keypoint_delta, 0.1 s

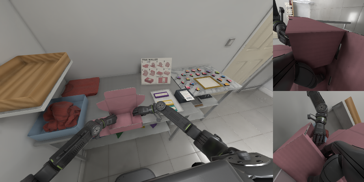R 9 635 368, -44 88 18, -90 -42 -14, 45, tips 12 12 104, 17 70 106, 4 70 105, -10 69 102, -23 71 92. L -189 661 351, -18 71 68, -98 -5 -20, 0, tips 14 -37 103, 17 -49 105, 3 -45 103, -10 -43 101, -23 -45 91. Base. Camera 1521, 0 71 71, 100 0 0

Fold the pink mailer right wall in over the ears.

R480506504521496509548527509t501512499i500496500m500499499r499495500l500494500 L501501500500500500500500500t501486494i500511496m500502499r500499499l500500500 B500500500
